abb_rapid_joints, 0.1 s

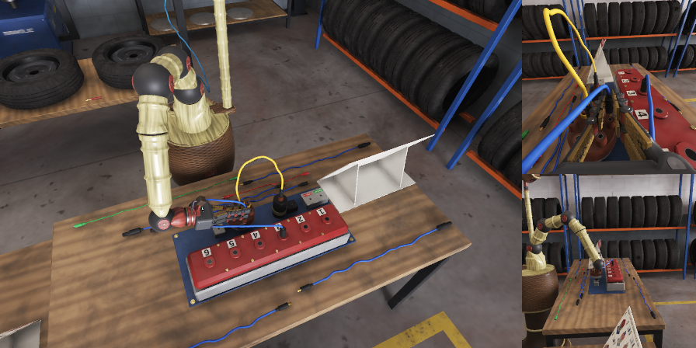R joints 27 34 30 86 65 85 27, 592 5 166, 11 95 -28, 99 -12 0, 14. Torso joints 218. Base. Camera 1163 -218 1059, -59 30 -75, 44 90 1
MoveAbsJ [26.6,34.5,29.7,86.3,65.2,85.2,27.2], vmax, fine, tool0;
g_MoveTo 14.2;
Set_torso [218.1];
Set_base [0.0,0.0,0.0];

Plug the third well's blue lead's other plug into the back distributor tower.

MoveAbsJ [28.2,33.6,30.3,87.6,65.9,84.5,26.5], vmax, fine, tool0;
g_MoveTo 0.3;
